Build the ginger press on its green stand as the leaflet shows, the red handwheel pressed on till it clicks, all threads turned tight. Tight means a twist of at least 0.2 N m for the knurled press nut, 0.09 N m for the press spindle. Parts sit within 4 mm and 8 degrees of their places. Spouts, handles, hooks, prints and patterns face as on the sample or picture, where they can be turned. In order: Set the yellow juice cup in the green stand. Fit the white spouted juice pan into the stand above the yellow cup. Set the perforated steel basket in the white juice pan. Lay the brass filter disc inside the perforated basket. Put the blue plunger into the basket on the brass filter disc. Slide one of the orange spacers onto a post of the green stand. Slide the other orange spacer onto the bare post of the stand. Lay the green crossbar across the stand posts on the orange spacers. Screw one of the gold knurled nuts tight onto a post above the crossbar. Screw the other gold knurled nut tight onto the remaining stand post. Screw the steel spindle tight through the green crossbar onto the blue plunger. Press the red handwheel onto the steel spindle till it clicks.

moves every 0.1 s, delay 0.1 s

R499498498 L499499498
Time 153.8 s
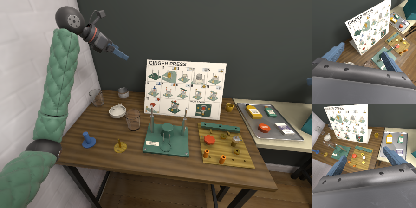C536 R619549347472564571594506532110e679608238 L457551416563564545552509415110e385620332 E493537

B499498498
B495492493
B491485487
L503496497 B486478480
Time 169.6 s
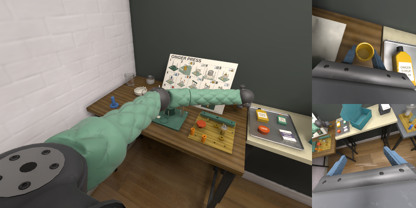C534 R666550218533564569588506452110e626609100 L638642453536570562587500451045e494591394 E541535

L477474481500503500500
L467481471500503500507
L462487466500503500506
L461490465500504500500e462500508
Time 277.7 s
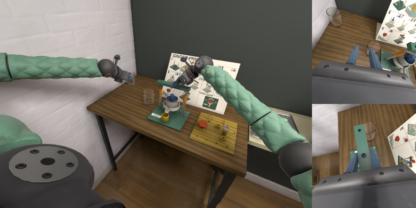C535 R519600439437569534548500588033e603591306 L455598459537560571589500454031e340535340 E541535

R500503498
R500503498
R501503498
R501503498
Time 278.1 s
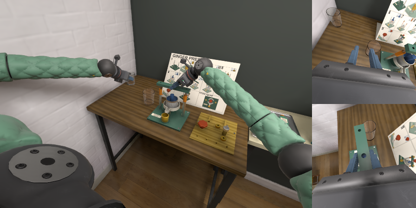C535 R519602439437570534548500588033e603592306 L455598459537560571589500454031e340535340 E541535

R500502498
R500502499
R500502499
R500502498 L500498498
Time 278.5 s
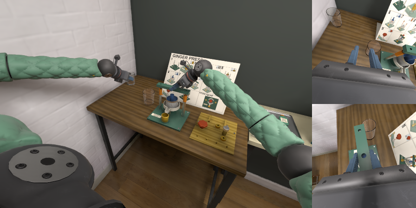C535 R519605439437570534548500588033e602593306 L455598459537560571589500454031e340535340 E541535

R500502498
R501503498
R501503498
R500503498
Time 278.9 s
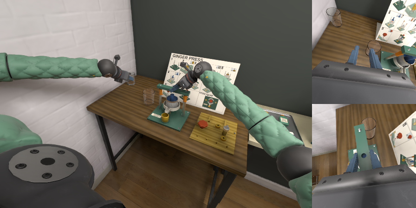C535 R519607439437570534548500588033e602594305 L455598458537560571589500454031e340535340 E541535

R500503498
R500502498
R500500498
R500499498
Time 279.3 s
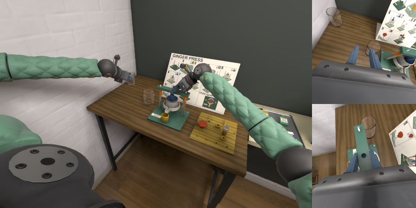C535 R519608440437570535548500588033e602595305 L455598459537560571589500454031e340535340 E541535

hold
hold
R500500498500500500514
hold
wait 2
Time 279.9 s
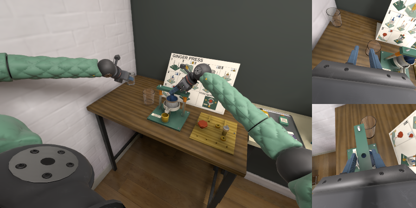C535 R519609440437570534548500588047e602596305 L455598459537560571589500454031e340535340 E541535

hold
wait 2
R501490498
R501482498
R501476497
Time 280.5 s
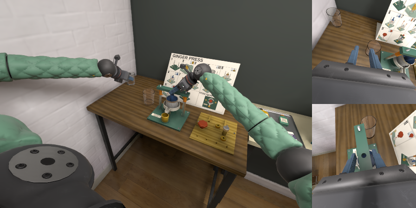C535 R520607439437570534548500588047e603594305 L455598459537560571589500454031e340535340 E541535

R502476497
R502480498e492491507
R502486497499500498500e490493507
R506483491498499495500e496485507
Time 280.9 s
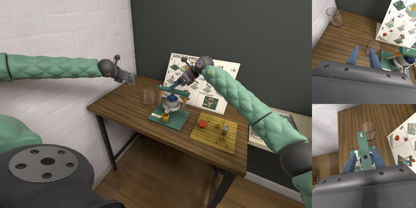C535 R520598439437570534548500588047e603590306 L455598459537560571589500454031e340535340 E541535

R512478484497499493500e504478505
R523486471496499491500e518483495
R531500459495498490500e527493487
R536509455494498489500e529498483
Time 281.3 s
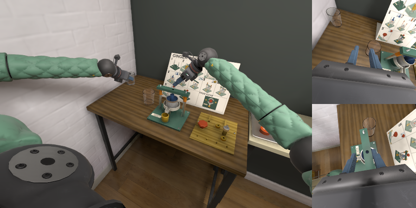C535 R527593430446579530547499588047e614584302 L455598458537560571589500454031e340535340 E541535

R536513456494498489500
R538517461494498489500
R540522467494498489500
R542527474494498488500
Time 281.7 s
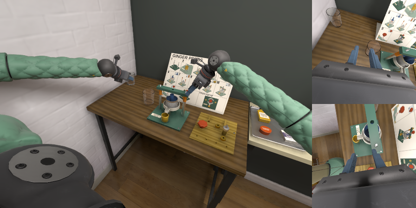C535 R543600413459588522544499590047e628583293 L455597459537560571589500454031e339535340 E541535

R543530481494498488500
R544533486494499489500
R543536490495499489500
R541536494495498490500
